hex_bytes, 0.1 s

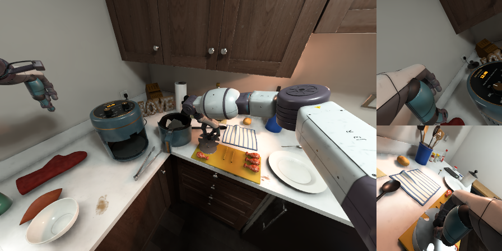R 137 533 617, 0 100 0, 98 0 -20, 8, tips 23 40 152, 32 59 152, 9 78 155. L -549 217 461, -13 97 21, 51 25 -82, 49, tips 22 -23 153, 30 -93 154, 6 -93 154. Base. Head 0 36. Camera 1547, 0 59 81, 100 0 0

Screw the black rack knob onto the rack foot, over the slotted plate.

8008007ED800800800EC280080080080080080080080E801800800800800800800967800800800800800800800800800800800800800800
